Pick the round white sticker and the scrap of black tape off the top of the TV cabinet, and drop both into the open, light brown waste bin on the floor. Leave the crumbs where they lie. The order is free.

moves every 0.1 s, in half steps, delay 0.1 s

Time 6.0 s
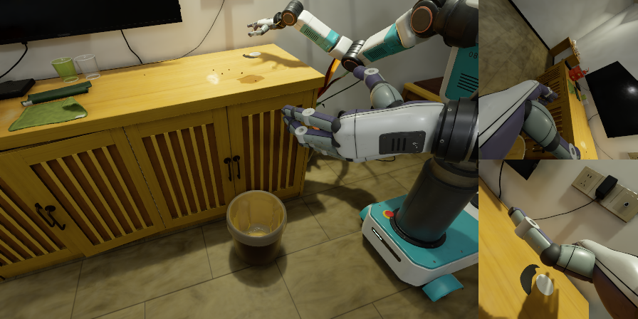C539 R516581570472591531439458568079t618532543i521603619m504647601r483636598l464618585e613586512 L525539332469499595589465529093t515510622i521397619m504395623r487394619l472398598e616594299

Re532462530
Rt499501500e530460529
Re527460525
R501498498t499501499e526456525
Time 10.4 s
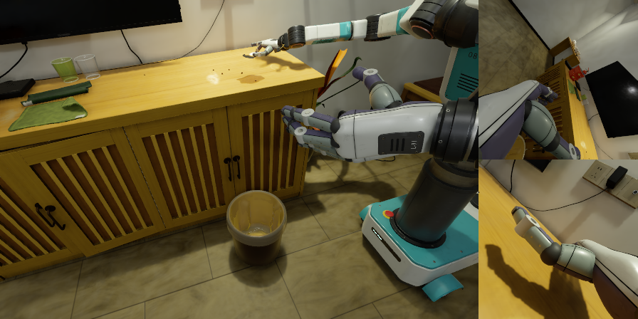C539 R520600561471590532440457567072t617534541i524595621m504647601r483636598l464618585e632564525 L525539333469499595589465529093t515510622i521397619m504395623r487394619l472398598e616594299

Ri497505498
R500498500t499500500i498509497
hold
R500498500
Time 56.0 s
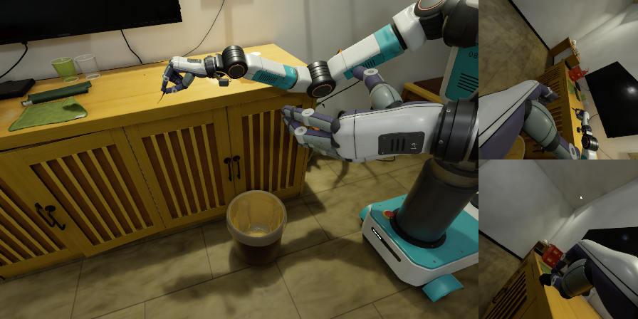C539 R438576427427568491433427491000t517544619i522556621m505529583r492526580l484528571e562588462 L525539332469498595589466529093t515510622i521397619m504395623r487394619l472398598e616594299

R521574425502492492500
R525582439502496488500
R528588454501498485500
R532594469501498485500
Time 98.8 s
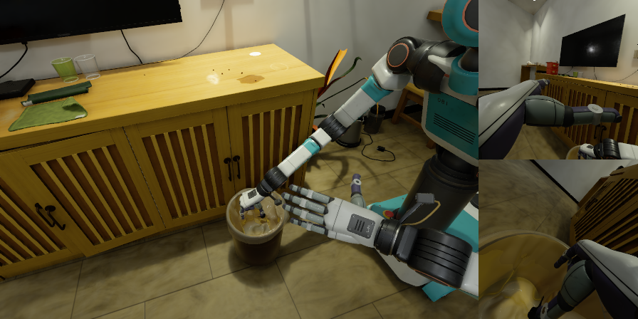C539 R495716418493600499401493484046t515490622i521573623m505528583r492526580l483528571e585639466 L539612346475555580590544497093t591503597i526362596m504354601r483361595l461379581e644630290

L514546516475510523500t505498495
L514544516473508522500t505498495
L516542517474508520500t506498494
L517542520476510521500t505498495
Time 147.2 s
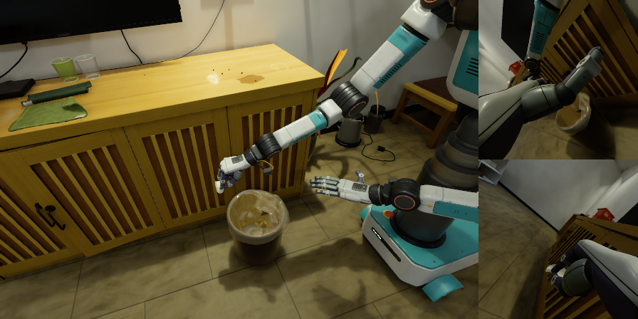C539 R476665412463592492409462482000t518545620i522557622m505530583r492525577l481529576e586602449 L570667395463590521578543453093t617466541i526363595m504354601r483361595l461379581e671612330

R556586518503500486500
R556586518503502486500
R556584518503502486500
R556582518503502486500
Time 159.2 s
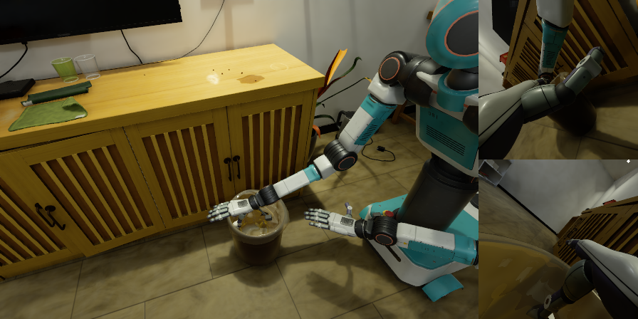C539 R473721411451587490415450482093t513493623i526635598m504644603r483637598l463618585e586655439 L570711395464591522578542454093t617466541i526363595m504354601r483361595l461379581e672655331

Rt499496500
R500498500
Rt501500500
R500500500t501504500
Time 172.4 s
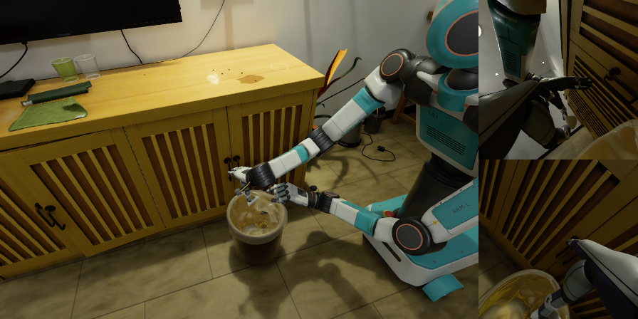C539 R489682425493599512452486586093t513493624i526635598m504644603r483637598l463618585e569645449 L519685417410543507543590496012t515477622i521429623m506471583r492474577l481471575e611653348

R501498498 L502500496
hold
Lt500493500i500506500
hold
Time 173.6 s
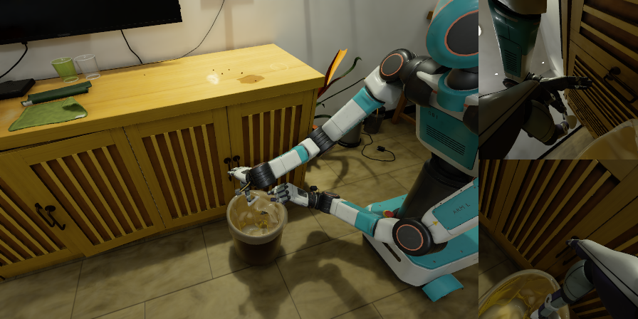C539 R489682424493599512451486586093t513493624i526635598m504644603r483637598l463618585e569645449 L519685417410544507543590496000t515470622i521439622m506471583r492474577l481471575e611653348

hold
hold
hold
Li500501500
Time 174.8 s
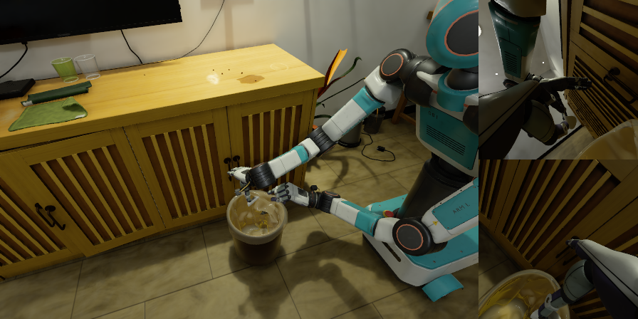C539 R489682424493599512451486586093t513493624i526635598m504644603r483637598l463618585e569645449 L519685417410544507544590496001t515470622i521437623m506471583r492474577l481471575e611653348

L478494509499490484500
L474494507500488482500e482490518
L474496507499488484500e472486515
L473500504498492486500e475486518
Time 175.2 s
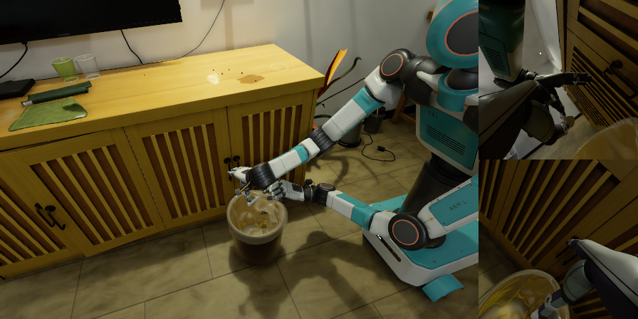C539 R489682424493599512451486586093t513493624i526635598m504644603r483637598l463618585e569645449 L514685418415553500553585500001t515470622i521437623m506471583r492474577l481471575e609652352

L476506503498494490500e479486518
L477508501500496496500e477486518
L479512501e479488514
L480512499
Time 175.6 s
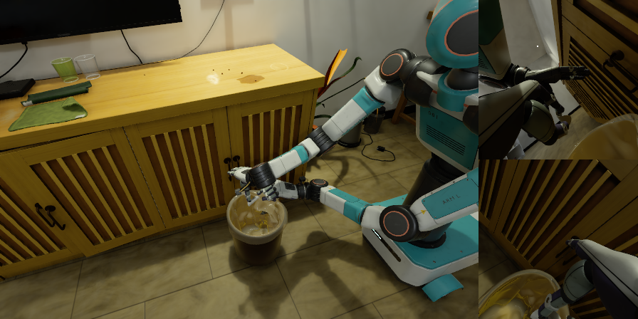C539 R489682425493599512451486586093t513493624i526635598m504644603r483637598l463618585e569645449 L510687419419558497558581502001t515470622i521437623m506471583r492474577l481471575e604649356

L485510499
L493504501
R500500500 L498500499
L499498502
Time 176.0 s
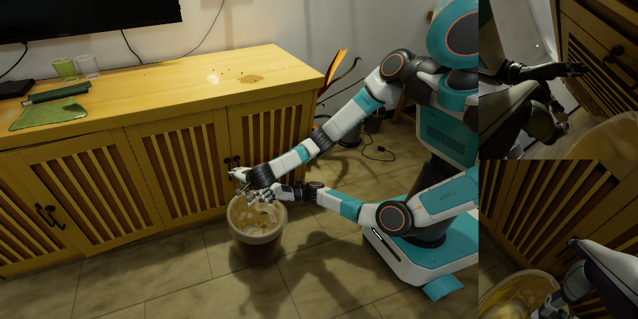C539 R489682424493599512451486586093t513493624i526635598m504644603r483637598l463618585e569645449 L506689418419559497558581502001t515470622i521437623m506471583r492474577l481471575e602647358

R500498500
hold
Lt498498501i500503500
Lt499496500
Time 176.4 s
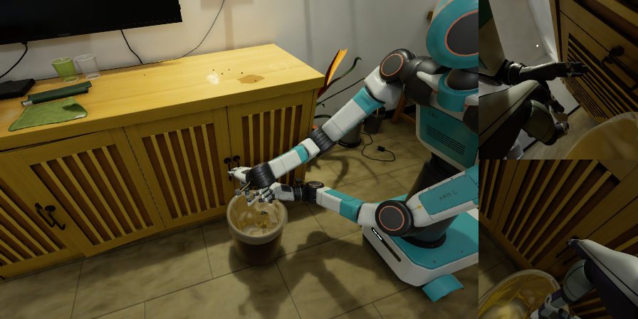C539 R489682424493599512452486586093t513493624i526635598m504644603r483637598l463618585e569645449 L506689419419559497558581502000t515470622i521438623m506471583r492474577l481471575e601647358

Lt499495499i500503499
Lt500494499i500503499
Li500503499
Lt500495499i500503499
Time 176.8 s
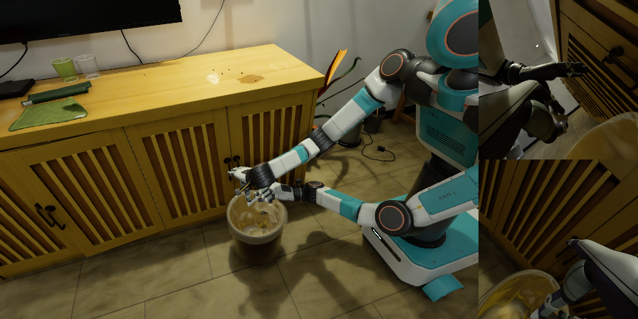C539 R489682424493599512452486586093t513493624i526635598m504644603r483637598l463618585e569645449 L506689419419559497559581502000t515467622i521442622m506471584r492474577l481471575e601647358

Lt500495499
Lt500495499
Lt500495499i500501500
Li500501500
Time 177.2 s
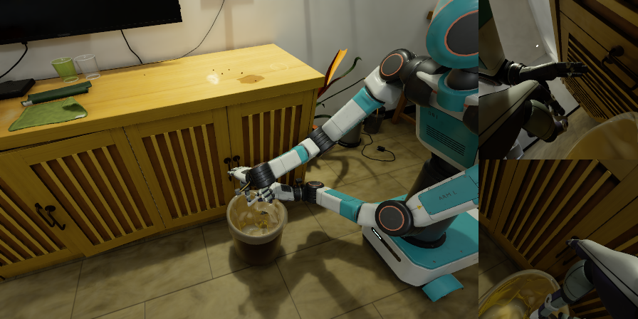C539 R489682424493599512452486586093t513493624i526635598m504644603r483637598l463618585e569645449 L506689419419559497559581502000t515465622i521444621m506470584r492474577l481471575e601647358

Lt500495499i500501500
Li500503499
Lt499495499i500503499
L501498498t499495499i500503499
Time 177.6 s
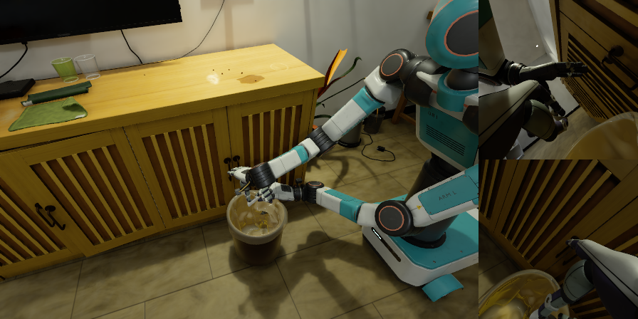C539 R489682425493599513452486586093t513493624i526635598m504644603r483637598l463618585e569645449 L506689419419559497559581502000t516464622i521447620m506470584r492474577l481471575e601647358

R501500498 Lt499497500
R501498498 Lt500492497i500502499
Lt500492497
hold
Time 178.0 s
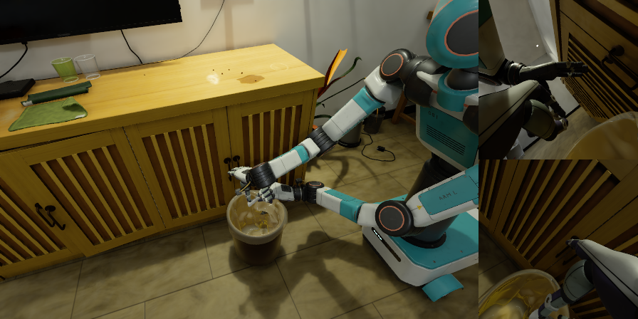C539 R489682425493599512451486586093t513493624i526635598m504644603r483637598l463618585e569645449 L506689419419559497559581502000t516464622i521449619m506470584r492474577l481471575e601647358

R500500500 Li500501500
Re494496503 L502498501t499494498
hold
R501498503500502500500
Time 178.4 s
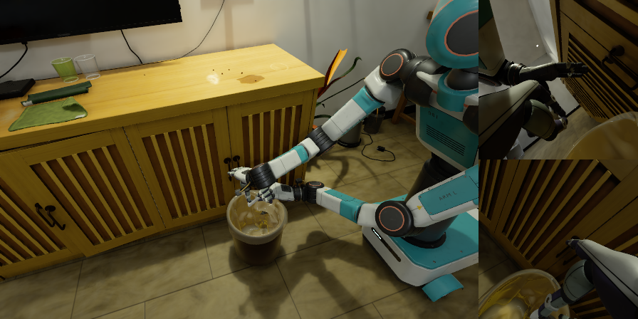C539 R489682424493599513451486586093t513493624i526635598m504644603r483637598l463618585e568645449 L506689418419559497558581502000t517462621i521449620m506470584r492474577l481471575e601647358

hold
hold
R495492497
R489486494
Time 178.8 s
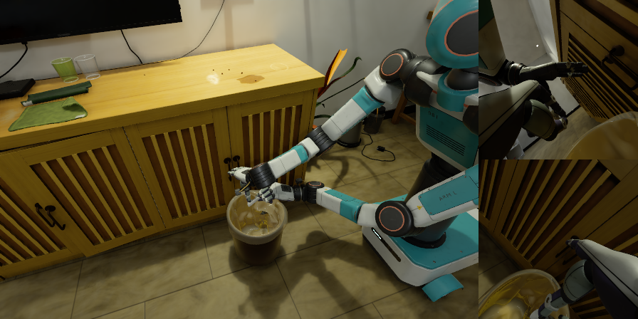C539 R489682424493599513452486587093t513493624i526635598m504644603r483637598l463618585e568644450 L506689418419559497559581502000t517462621i521449620m506470584r492474577l481471575e601647358

R489484494
R489484494
R489484494
R488484496
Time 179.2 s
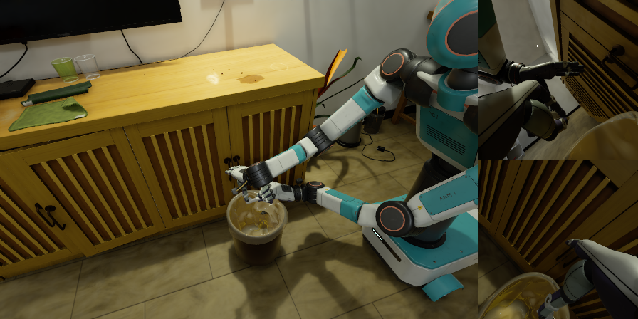C539 R486679423493599513452486587093t513493624i526635598m504644603r483637598l463618585e566643448 L506689418419559497559581502000t517462621i521449620m506470584r492474577l481471575e602647358

R488484496500498500500
R488484496500496500500
R491482495500494500500
R491482495500494500500
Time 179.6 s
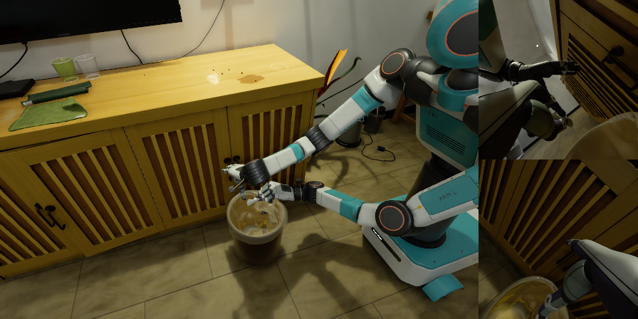C539 R484676422493599512450486586093t513493624i526635598m504644603r483637598l463618585e564642447 L506689419419559497559581502000t517462621i521449620m506470584r492474577l481471575e601647358

R490482497500494500500
R490482497500494500500
R491482495500494500500
R493484496500494500500
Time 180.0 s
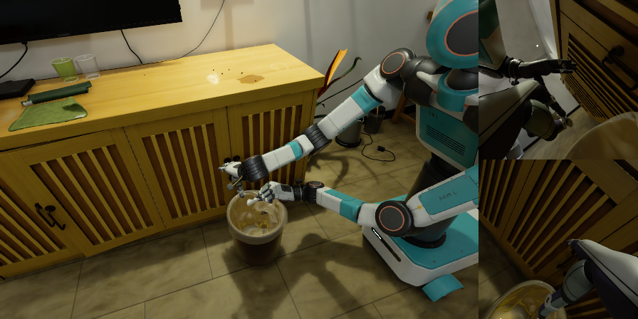C539 R482672421493599512447486584093t513493624i526635598m504644603r483637598l463618585e562640447 L506689419419559497559581502000t517462621i521449620m506470584r492474577l481471575e601647358

R496490500
hold
R500498500
hold
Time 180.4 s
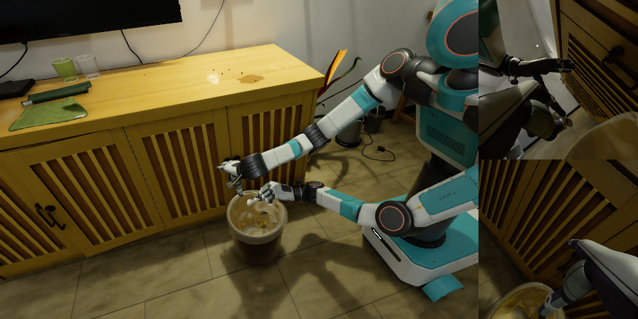C539 R481670421493599512445486582093t513493624i526635598m504644603r483637598l463618585e561639447 L506689419419559497559581502000t517462621i521449620m506470584r492474577l481471575e601647358

R498496499499498502500
R489480494503488504500
R479464489506478505500
R473454483505472507500
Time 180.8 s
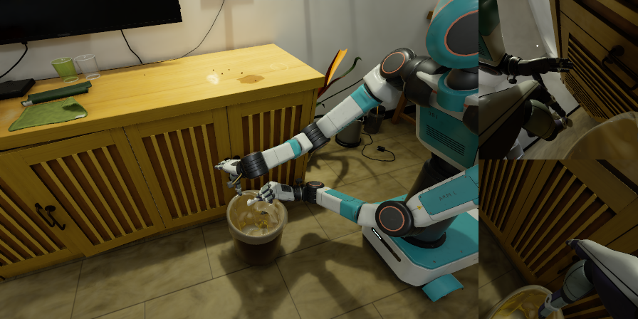C539 R479667420490599513440484578093t513493624i526635598m504644603r483637598l463618585e561639448 L506689419419559497559581502000t517462621i521449620m506470584r492474577l481471575e601647358

R473452483507468508500
R471450483507468508500e482478522
R468452479507468508500 L500500500
R470458480506470510500 L495510497498506495500
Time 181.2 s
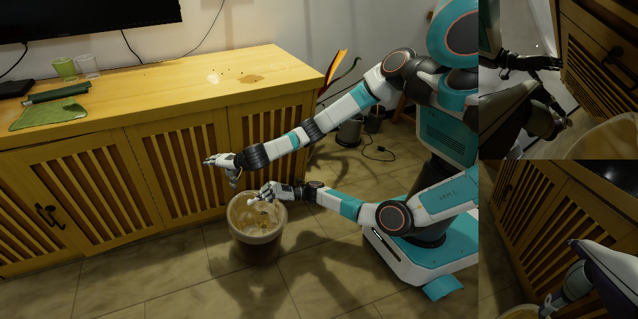C539 R472657417481597515425476561093t513493624i526635598m504644603r483637598l463618585e558635452 L506689419419558497558581502000t517462621i521449620m506470584r492474577l481471575e602647358

R473464479505470512500 L489518494499510488500
R474468480506470514500 L488522492500512487500
R478472482505470516500 L490524493498514486500
R479474484502472517500 L489524494499514484500
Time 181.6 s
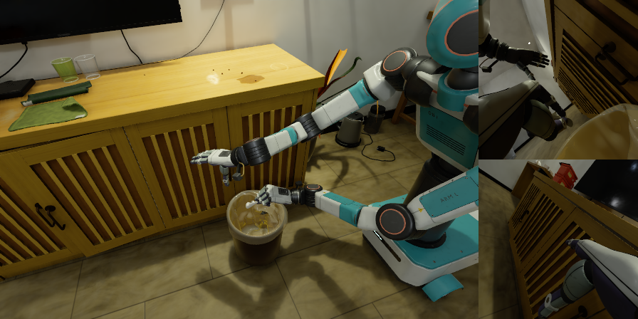C539 R465649412469594514415466540093t513493624i526635598m504644603r483637598l463618585e555632455 L504693418424565503565576497000t517462621i521449620m506470584r492474577l481471575e600647355

R478476482502472517500 L489522494499514484500
R477476484503472515500 L490520497498514486500
R477476484503472515500 L492520498498514486500
R477476484502470517500e497484528 L493524496498512486500
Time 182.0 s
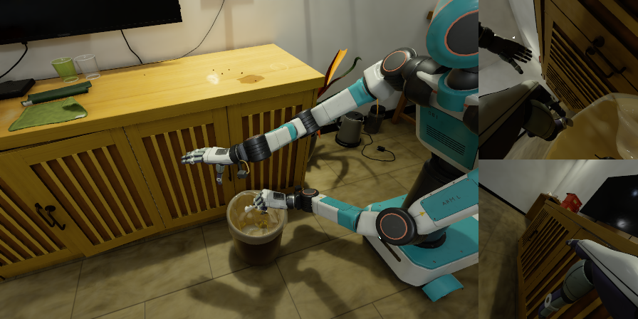C539 R460644408455589508413454520093t513493624i526635598m504644603r483637598l463618585e555631460 L502699417433573510573568489000t517462621i521449620m506470584r492474577l481471575e598646351

R476476481502470517500e495484527 L491526495497512485500
R475474483503472515500e495486522 L492522498497512485500
R477478484503474515500e495486518 L495520497497510485500
R487486491502484510500 L498510499498506490500
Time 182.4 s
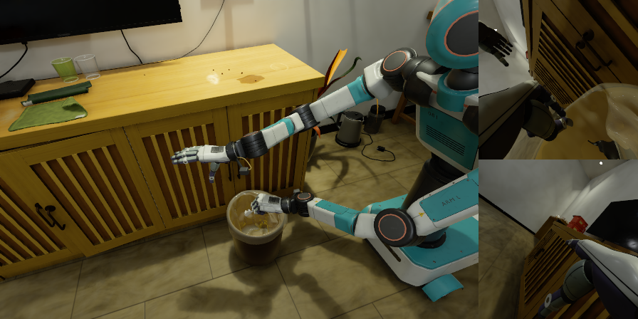C539 R454639403444583499417444500093t513493624i526635598m504644603r483637598l463618585e554627466 L501705417443581514579559481000t517462621i521449620m506470584r492474577l481471575e596644349

hold
hold
hold
hold
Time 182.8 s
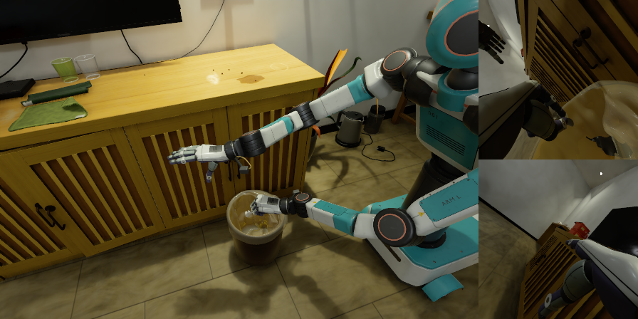C539 R453638402442581497419442496093t513493624i526635598m504644603r483637598l463618585e554626467 L501706417446583514580556479000t517462621i521449620m506470584r492474577l481471575e595644349

L500500500
Lt500506501i500499500
Lt501506501
R500498500 L500498500t500506501i500497501
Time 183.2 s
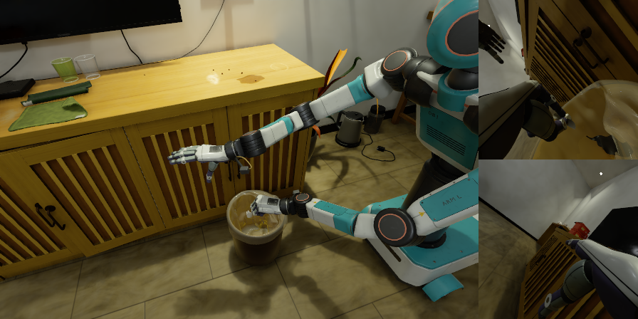C539 R453637402442581497419441496093t513493624i526635598m504644603r483637598l463618585e554626467 L501706416446583514580556479000t517465622i521449620m506471583r492474577l481471575e595644349

R501498503 L501498503t500506501i500497501
Lt499506501i500497501
Lt499506501i500497501
Lt499506501i500497501
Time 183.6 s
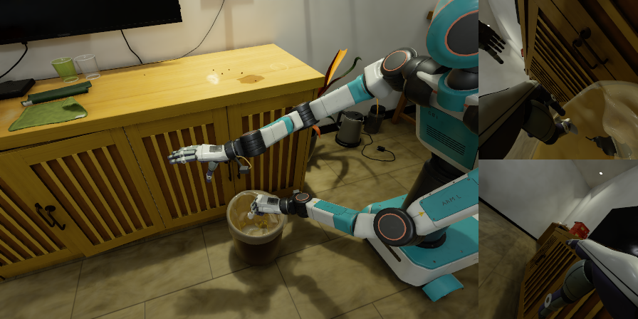C539 R453637402442581497419442496093t513493624i526635598m504644603r483637598l463618585e554626467 L501706417446583514580556479000t517472623i521446621m506471583r492474577l481471575e595644349

Lt499506501i500497501
Lt499505500
Lt499504500
Lt499504500i499499501
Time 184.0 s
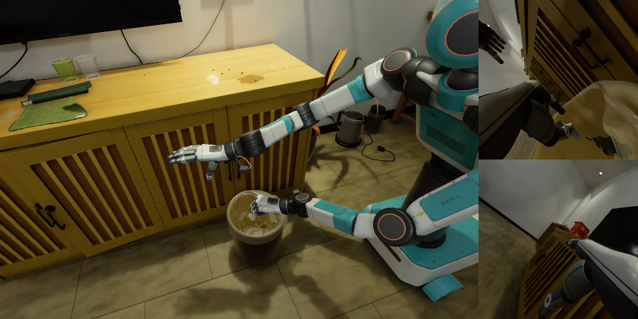C539 R453637402442581497419442496093t513493624i526635598m504644603r483637598l463618585e554626467 L501706417446583514580556479007t516479624i521442622m506471583r492474577l481471575e595644349

Lt500504500
Li499499500
Lt500503499i500499500
Li500499500
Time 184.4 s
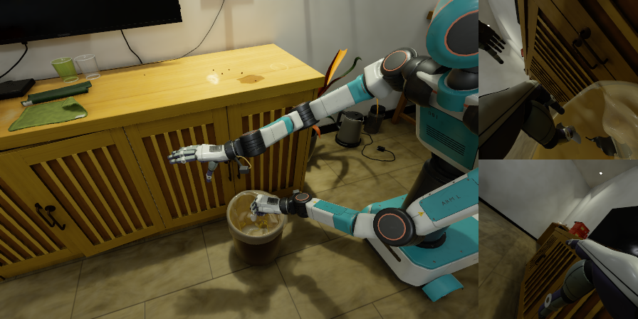C539 R453637402442581497419442496093t513493624i526635598m504644603r483637598l463618585e554626467 L501706417446583514580556479012t515483624i520441622m506471583r492474577l481471575e595644349

L500500496t499503499i500499500
Li500499500
hold
R500498500 Li500499500
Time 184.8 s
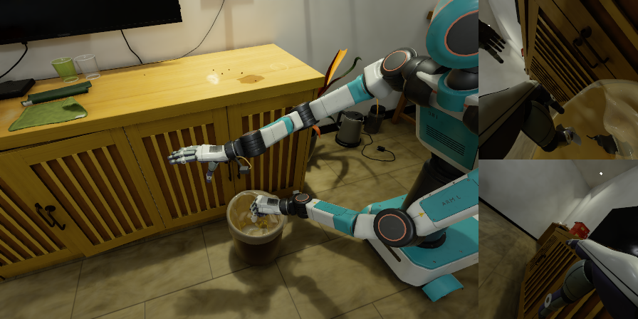C539 R453638402442581497419442496093t513493624i526635598m504644603r483637598l463618585e554626467 L501706416446583514580556479015t515486623i520440622m506471583r492474577l481471575e595644349

Li500499500
R500498500 Li500499500
R499498497 Li500498501
R499498497 Li500497501
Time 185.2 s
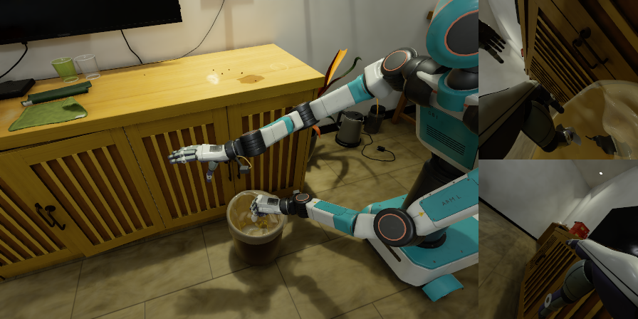C539 R453637402442581497419442496093t513493624i526635598m504644603r483637598l463618585e554626467 L501706416446583514580556479016t515486623i520439622m506471583r492474577l481471575e595644349

Li500499500
Li500499500
Li500499500
L500500500i500498500
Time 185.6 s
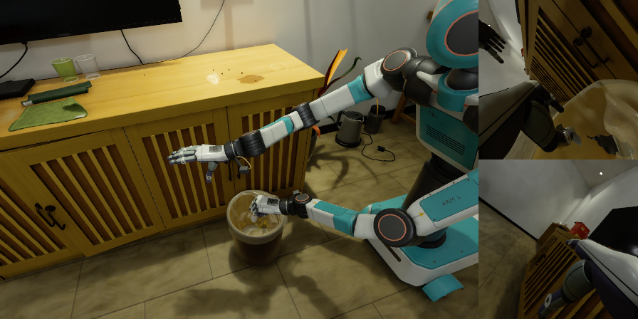C539 R452637402442581497419442496093t513493624i526635598m504644603r483637598l463618585e554626467 L501706416446583514580556479017t515486623i520437623m506471583r492474577l481471575e595644349

L495504488500496500500i500498500
L485508477500492500500i500497501
L481512468500488500500i500497501
L480514465500486500500i500497501
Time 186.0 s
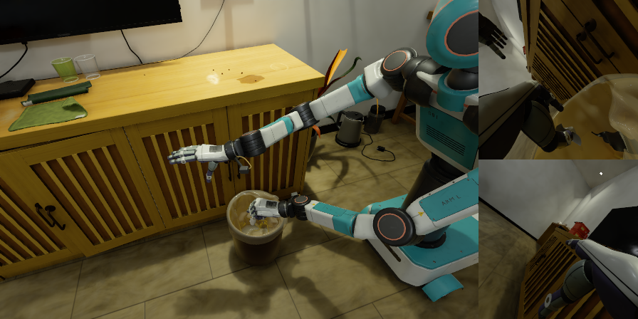C539 R453637402442581497419442496093t513493624i526635598m504644603r483637598l463618585e554626467 L499708412445583512581556483019t515486623i520433623m506471583r492474577l481471575e595643349

L480514465500486500500
L480512465500486500500t500499500
L484512462i500499500
L486510461499496502500i500499500
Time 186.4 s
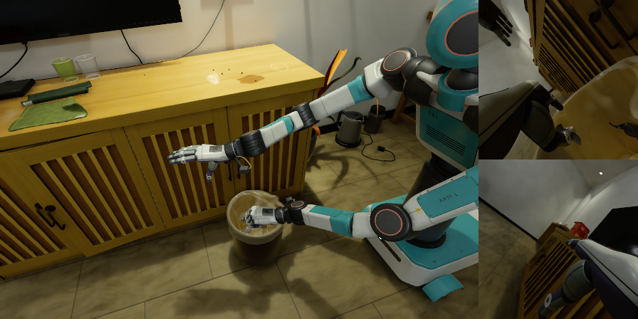C539 R453637402442581497419442496093t513493624i526635598m504644603r483637598l463618585e554626467 L494711404444583507582556491020t515486623i521431624m506471583r492474577l481471575e594642352

L491508466i500499500
L494504477i500499500
L497500487i500499500
Li500499500
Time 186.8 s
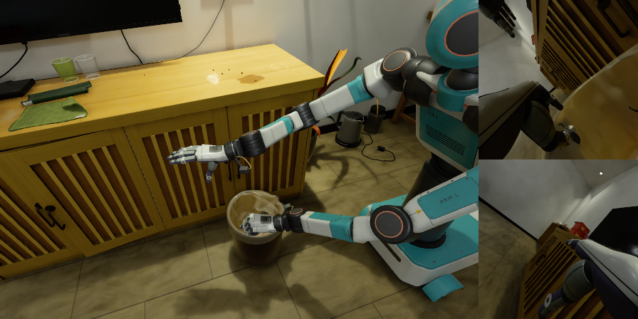C539 R453638402442581497419442496093t513493624i526635598m504644603r483637598l463618585e554626467 L492713397444582506582557492020t515485623i521430624m506471583r492474577l481471575e593642350

L500498500i500499500
L500500500i500499500
L499498502i500499500
Li500499500
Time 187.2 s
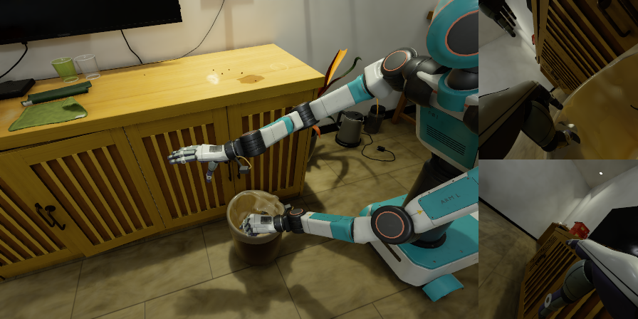C539 R453637402442581497419442496093t513493624i526635598m504644603r483637598l463618585e554626467 L492713397444582506582557491020t515485623i521429624m506471583r492474577l481471575e593642350

Li500499500
Li500499500
Li500499500
R502498496 L500500496500498500500i500499500
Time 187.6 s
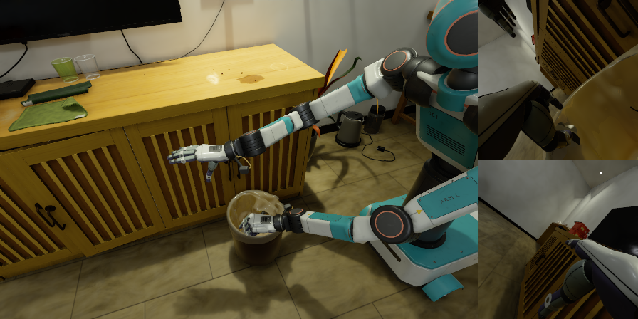C539 R452637402442581497419442496093t513493624i526635598m504644603r483637598l463618585e554626467 L492712398444582506582557491021t515485623i521428624m506471583r492474577l481471575e593642350

L500500491500494500500i500499500
L505498491500486500500i500499500
L510498494500478500500i500499500e503502511
L517500493500472500500i500498500e502500517
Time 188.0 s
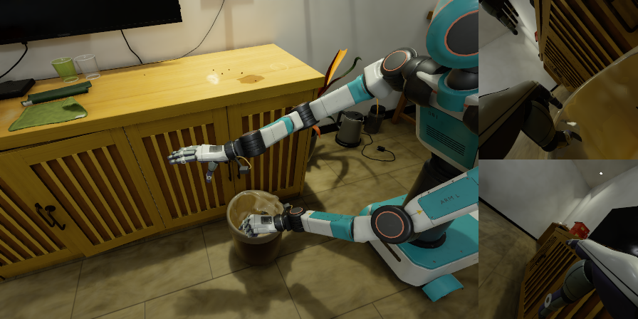C539 R453637402442581497419442496093t513493624i526635598m504644603r483637598l463618585e554626467 L493712396443582502582557498021t515485623i521427624m506471583r492474577l481471575e594642351

L520498492500470500500e507502522
L525498495500470500500i500498500
L526500498500472500500i500498500
L526500498498472499500i500498500
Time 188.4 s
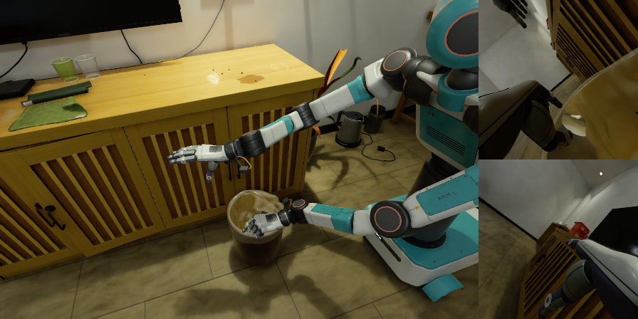C539 R453637402442581497419442496093t513493624i526635598m504644603r483637598l463618585e554626467 L497712394445583489581556516022t515485623i521424624m506471583r492474577l481471575e595643355

L523500499498472499500t500500499i500498500e501494537
L518498500500480500500i500498500e495490527
Li500498500e498494512
L500498500500498500500
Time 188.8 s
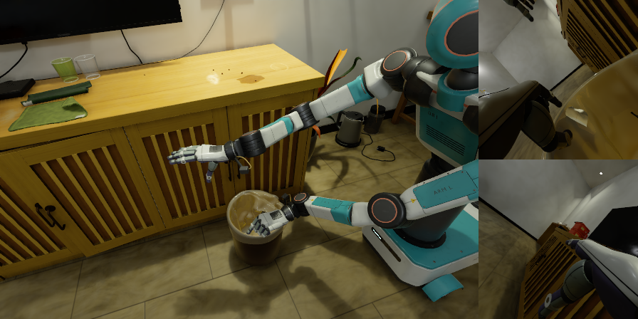C539 R453637402442581497419442496093t513493624i526635598m504644603r483637598l463618585e554626467 L502712393447583480577556530023t515485622i521422624m506471583r492474577l481471575e596643362

Li500499500
Lt500499501m500498504r499498506l502500502
L500482504t500503500i500496499m499466534r496466538l496480527
L497462510t500506500i500493499m498445538r494445541l491445530
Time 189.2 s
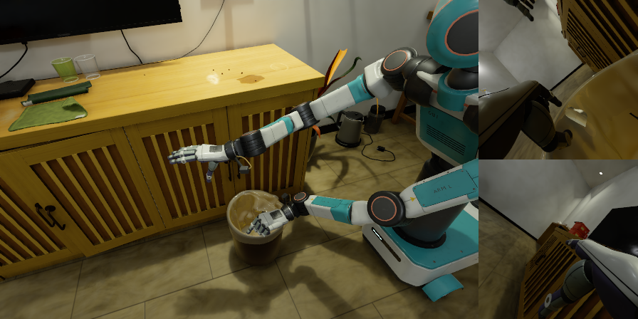C539 R453637402442581497419442496093t513493624i526635598m504644603r483637598l463618585e554626467 L502712394448583480577556530025t515485622i521421624m506469587r492473581l481471578e596642363

L500442509499506502500t500509500i500490499m499453527r495444529l492447521e494508443
R500498500 L506430505498516504500t500511500i500490499m499466508r500468508l494459501e490506411
L516424499499524502500t500511500i500490498m500479501r501479501l499478494e495504396
L527418496501526503500t500511500i500490498m500483500r501486500l501488496e510508397
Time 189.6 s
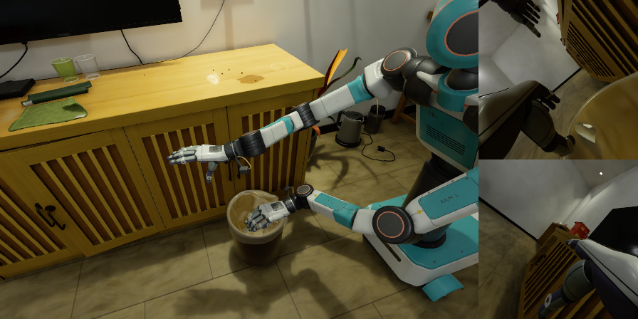C539 R453638402442581497419442496093t513493624i526635598m504644603r483637598l463618585e554626467 L502701396446582482578557525065t515494622i521411623m504417623r487416620l472416606e595644351

L540420489499524506500t500511500i500490497m500486500r500485500l501492496
L549426485498520508500t500509500i500492498m500491500l500492496
L555430481500516509500m500495500
L559434477500514509500r500497500
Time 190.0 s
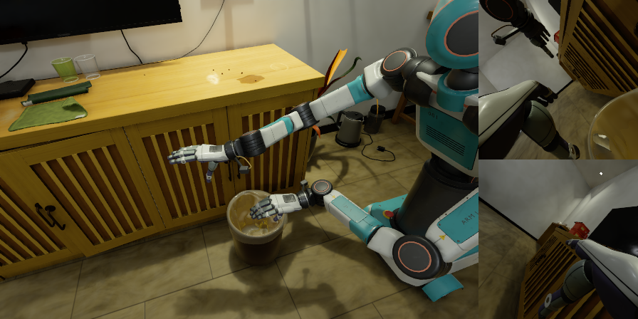C539 R453637402442581497419442496093t513493624i526635598m504644603r483637598l463618585e554626467 L512682393440579492579561509093t515509622i521398619m504396623r487397620l472400599e599645329

L560440475500510509500r500497500e526492432
L558444476500508509500e523490442
L549452480501508507500e522492453
L537464485499506506500e518494464
